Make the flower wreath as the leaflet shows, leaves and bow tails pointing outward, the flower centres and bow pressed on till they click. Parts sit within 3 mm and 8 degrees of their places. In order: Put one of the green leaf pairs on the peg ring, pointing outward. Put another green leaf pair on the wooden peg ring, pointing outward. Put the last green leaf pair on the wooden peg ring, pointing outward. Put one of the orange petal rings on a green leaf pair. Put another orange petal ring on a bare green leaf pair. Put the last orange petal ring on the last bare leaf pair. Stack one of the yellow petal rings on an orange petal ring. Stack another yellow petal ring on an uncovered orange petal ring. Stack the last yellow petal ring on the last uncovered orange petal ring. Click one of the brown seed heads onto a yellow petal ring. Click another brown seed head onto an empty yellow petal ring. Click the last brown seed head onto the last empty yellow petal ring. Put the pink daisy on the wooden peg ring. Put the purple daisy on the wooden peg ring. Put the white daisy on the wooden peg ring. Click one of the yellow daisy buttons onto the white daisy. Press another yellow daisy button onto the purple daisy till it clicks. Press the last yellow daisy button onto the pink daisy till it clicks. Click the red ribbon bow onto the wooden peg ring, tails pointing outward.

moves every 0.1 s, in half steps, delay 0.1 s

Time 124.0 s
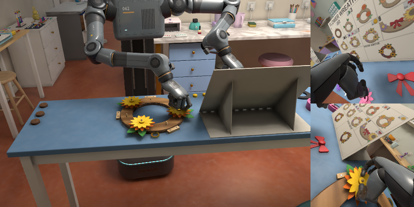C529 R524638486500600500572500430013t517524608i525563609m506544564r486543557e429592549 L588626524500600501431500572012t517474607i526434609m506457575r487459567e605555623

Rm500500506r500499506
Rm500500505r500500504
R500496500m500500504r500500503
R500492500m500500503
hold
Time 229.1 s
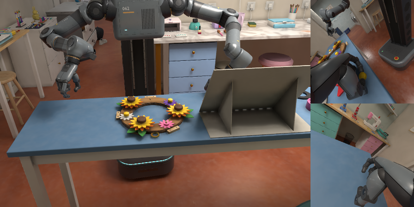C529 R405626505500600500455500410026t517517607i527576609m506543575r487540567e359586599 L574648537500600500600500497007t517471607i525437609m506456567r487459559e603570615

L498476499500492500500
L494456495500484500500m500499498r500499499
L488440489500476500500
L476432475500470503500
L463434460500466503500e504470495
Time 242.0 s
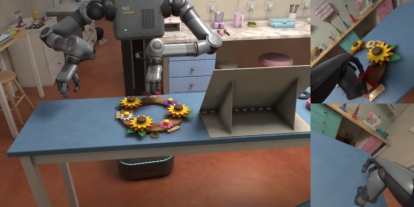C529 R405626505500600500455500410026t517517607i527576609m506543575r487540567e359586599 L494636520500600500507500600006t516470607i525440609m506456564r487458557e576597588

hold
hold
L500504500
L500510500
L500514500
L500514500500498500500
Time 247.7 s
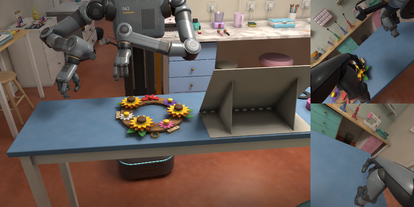C529 R405626505500600500455500410026t517517607i527576609m506543575r487540567e359586599 L458620532500600500506500600027t517483608i527424609m506456575r487459566e546599572

hold
hold
hold
hold
hold
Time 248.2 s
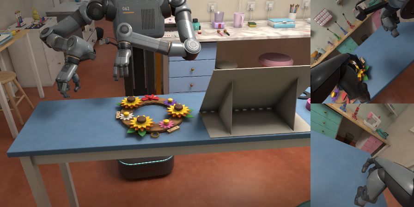C529 R405626505500600500455500410026t517517607i527576609m506543575r487540567e359586599 L458620532500600500506500600027t517483608i527424609m506456575r487459566e546599572

done
